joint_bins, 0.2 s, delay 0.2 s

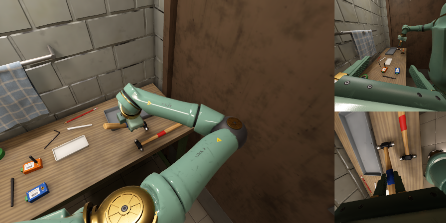R joints 85 75 -73 126 -133 93 104, 472 -320 132, 33 7 -94, -93 -14 -34, 20. L joints -6 26 58 133 -87 111 -98, 304 315 256, 44 -90 -7, -86 -39 -33, 110. Torso joints 257. Base. Camera 10 -263 705, 60 -29 -74, -40 -92 3

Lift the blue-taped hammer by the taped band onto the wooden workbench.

139 101 106 115 106 153 132 1 128 128 127 128 128 128 128 255 128 128 128 128
